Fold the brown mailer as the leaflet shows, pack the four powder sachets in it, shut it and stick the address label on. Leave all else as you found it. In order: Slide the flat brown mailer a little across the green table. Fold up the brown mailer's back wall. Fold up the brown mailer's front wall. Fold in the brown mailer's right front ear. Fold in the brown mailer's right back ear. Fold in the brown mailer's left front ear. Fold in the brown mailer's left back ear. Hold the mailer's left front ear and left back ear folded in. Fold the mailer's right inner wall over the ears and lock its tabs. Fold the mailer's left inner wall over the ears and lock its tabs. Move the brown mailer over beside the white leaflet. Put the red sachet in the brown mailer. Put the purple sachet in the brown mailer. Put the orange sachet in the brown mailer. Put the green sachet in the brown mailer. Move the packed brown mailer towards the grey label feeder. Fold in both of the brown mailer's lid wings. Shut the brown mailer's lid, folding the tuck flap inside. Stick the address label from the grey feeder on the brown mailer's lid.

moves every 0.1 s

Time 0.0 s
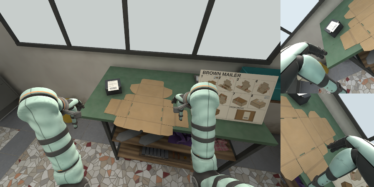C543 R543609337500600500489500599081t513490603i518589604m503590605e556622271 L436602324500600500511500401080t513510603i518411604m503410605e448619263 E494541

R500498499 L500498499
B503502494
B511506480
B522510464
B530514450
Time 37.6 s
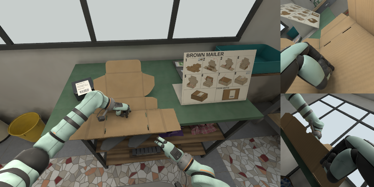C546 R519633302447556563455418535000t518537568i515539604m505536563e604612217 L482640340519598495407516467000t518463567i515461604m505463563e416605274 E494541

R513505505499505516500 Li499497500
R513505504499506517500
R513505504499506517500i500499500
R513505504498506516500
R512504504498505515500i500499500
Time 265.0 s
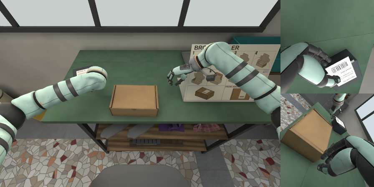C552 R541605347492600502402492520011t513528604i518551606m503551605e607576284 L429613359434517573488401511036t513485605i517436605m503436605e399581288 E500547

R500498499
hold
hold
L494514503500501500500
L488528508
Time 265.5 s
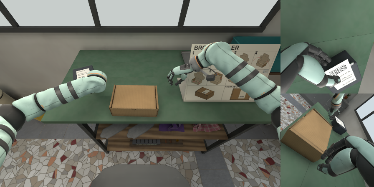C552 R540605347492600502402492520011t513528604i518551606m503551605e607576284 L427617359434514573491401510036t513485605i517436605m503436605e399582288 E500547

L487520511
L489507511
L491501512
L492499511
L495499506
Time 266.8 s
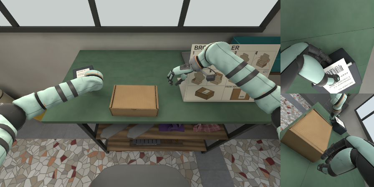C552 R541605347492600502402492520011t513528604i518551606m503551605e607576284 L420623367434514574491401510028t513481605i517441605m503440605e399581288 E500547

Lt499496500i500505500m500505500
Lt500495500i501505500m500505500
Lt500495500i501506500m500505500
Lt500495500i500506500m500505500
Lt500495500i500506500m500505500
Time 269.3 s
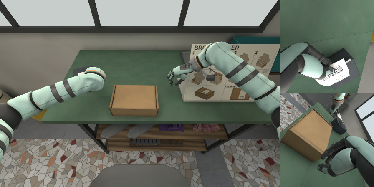C552 R541605347492600502402492520011t513528604i518551606m503551605e607576284 L429611357436514575490401511000t513464603i518458605m503457604e398580288 E500547

L540486478500505501500
L547494480500507501500
L549497480500508500500
L549498480501508500500
L548498480501508500500
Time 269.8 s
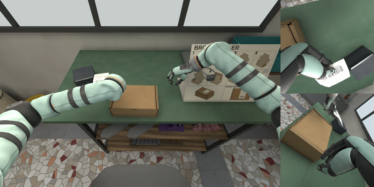C552 R541605347492600502402492520011t513528604i518551606m503551605e607576284 L454607346446514583492401511000t513464603i518458605m503457604e411585293 E500547

L548498480500509500500e530494516
L548498480500509500500e530476523
L548498481500508500500e534468525
L548498481499508500500e538467522
L547498480499509499500e540469518
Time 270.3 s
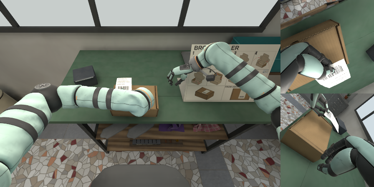C552 R540606347492600502402492520011t513528604i518551606m503551605e607576284 L482607336460513591495401512000t513464603i518458605m503457604e430574304 E500547

L542499482499508499500e536483509
L534503485498506500500
L519509491495504499500t506465477i496529481m501512493
L505514496492502499500
L499514499488501500500
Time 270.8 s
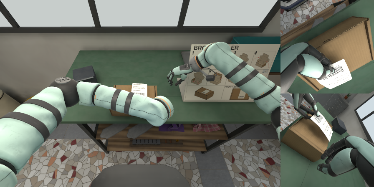C552 R540606347492600502402492520011t513528604i518551606m503551605e606576285 L497611330469518593496402517000t513464604i518458605m504457604e442572306 E500547

L498511500485500500500
L499505500490500500500
L500501499496500500500t506465476m499513492
hold
L499498498
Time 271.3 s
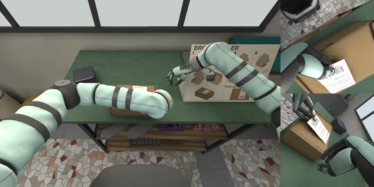C552 R540606347492600502402492520011t513528604i518551606m503551605e607576284 L498616330469533589496406534000t513464604i518459605m504457605e442574305 E500547

R495499499 L498498498
R477501502 L497498498
R458503504 L497498497
R449504505 L496499496
R448505504500501500500 L496499496
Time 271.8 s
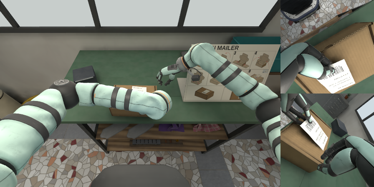C552 R525607349492600501402492520011t513528604i518551606m503551605e597578291 L497615329469533589496406533000t513464604i518459605m504457605e441574305 E500547

R449505503 L498499496
R450506503
R453510502
R460514501
R477514499
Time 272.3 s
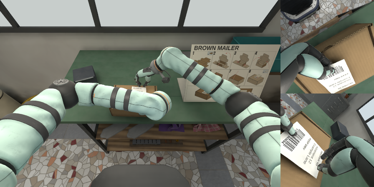C552 R502612351492600501402492520011t513528604i518551606m503551605e579581298 L496615329469533589496406534000t513464604i518459605m504457605e441573305 E500547

R492512498
R499512498
R500511499
R500506499
hold
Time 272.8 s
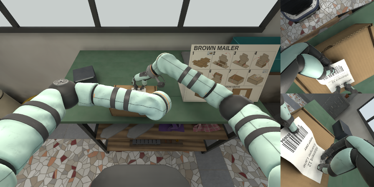C552 R498619351492600502403492521010t513528604i518551606m503551605e577583298 L496616329469533589496406533000t513464604i518459605m504457605e441573305 E500547

hold
Lt505472484i497522487m500510494
Lt501490496i499508497m500503498
Ri499500499 Lt500501500i500499500m500499500
Rt499499501 Lt500501500
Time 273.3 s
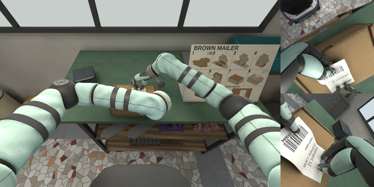C552 R498619351492600501403492521010t513529604i518551606m503551605e577583298 L496616329469533589496406534000t513466604i518458605m504457605e441574305 E500547

Lt500501499i500497500m500498500
Lt500500499i500496500m500496500
Rt499498501i500500501 Lt500503499i500489500m500492500
Lt500509500i501481500m500486501
Li500481498m499483501
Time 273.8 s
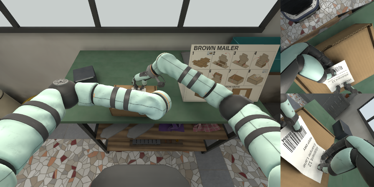C552 R498619351492600501403492521010t513529605i517551605m503551605e577583298 L496615329469533589496406533005t513471604i518451606m504455603e441573306 E500547

Lt500506501i500492500m499481502
Rt499497500 Li499500500m498481501
Lm498480502
Lt500499500i500503500m498480501
Lm497480502
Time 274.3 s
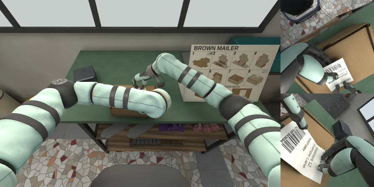C552 R498619352492600502403492521011t512528604i517551606m503551605e577583299 L497614330470534589495406535018t513477605i517444605m504448603e441573306 E500547

Lm497480501
Lm497480502
L501505497m497480501
L500505491m497479502
Rt499499501 L500504483
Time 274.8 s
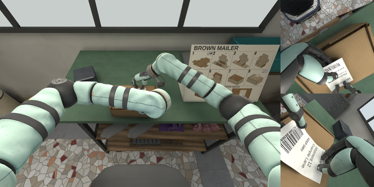C552 R498619351492600501403492521011t514527604i517551606m503551605e577583298 L496614329470534589495406534018t512476604i518445605m503446604e440572306 E500547

L499503477m498479501e505498501
Ri501500500 L497500476m498480500
Rt495496501 L490489482
L481478490e490464509
Rt496494502 L473475496500499498500m502504501e476466506
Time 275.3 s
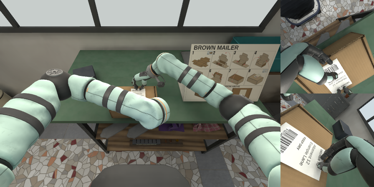C552 R498618351492600501403492521007t514531604i518551606m503551605e577583298 L492609319470533589496406534028t512476604i518445605m500427605e438563309 E500547

R500503500t495494502 L467478500498498494500m503515500
R500498498t495493502 L459484506496497490500m503517500
R500493495t494493501 L452489510495496487500
R499493488t496494500 L449490511496495486500e428517468
R499497483t501500499 L449489511496495485500e432516459
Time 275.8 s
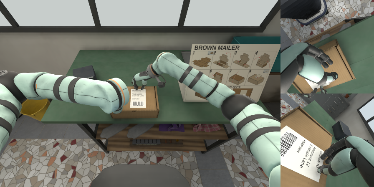C552 R498617348492600501403492521014t509524606i518551606m503551605e579583297 L469601322473546585475412540019t512476604i518445605m504444606e407563299 E500547

R500504486t503503499 L450490510496496485500m500501500
R501508493 L450490510496496486500
R501506497t502503500 L450491512495495486500
R501503499500500500500t502502500 L453492512496496486500
R500498498t503501500 L471494508498498492500e479498471
